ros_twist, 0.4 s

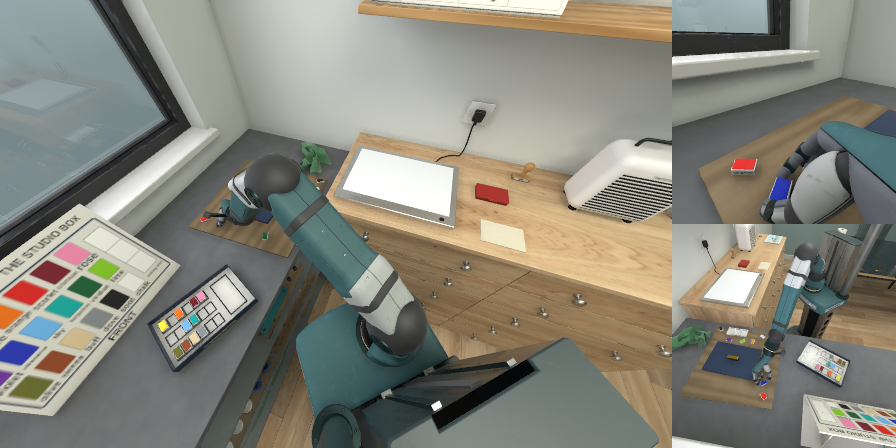R 655 369 22, 13 64 -76, 98 -21 0, 14, tips 15 27 124, 15 67 125, 7 44 71. Base. Camera 8 146 710, 54 -22 -81, -37 -93 0

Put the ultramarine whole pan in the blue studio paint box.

twist: {linear: {x: 0.001, y: 0.001, z: 0.056}, angular: {x: 0.00, y: 0.00, z: 0.00}}
gripper: {position: 0.000}
thumb: {thumb_x: 0.000, thumb_y: -0.006, thumb_z: 0.000}
index: {index_x: -0.001, index_y: 0.004, index_z: 0.001}
middle: {middle_x: 0.000, middle_y: 0.000, middle_z: -0.004}
cmd_vel: {linear: {x: 0.000, y: 0.000}, angular: {z: 0.000}}
